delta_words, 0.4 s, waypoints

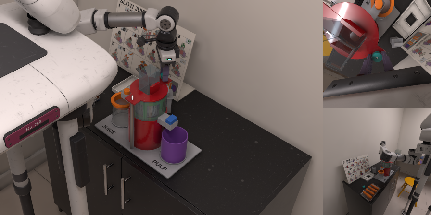R 57 1004 1325, 0 100 0, -18 0 98, 27. Base. Camera 1267, 3 66 75, 100 -5 0

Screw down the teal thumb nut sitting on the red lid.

R cw 7 open 12 B500500500
